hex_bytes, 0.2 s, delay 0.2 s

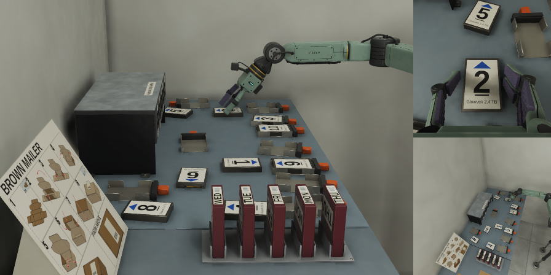R 68 522 1882, -64 76 -3, -5 0 100, 81. Base. Camera 549, 0 32 95, 100 0 0

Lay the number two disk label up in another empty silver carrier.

8008008008008008007F3800800800
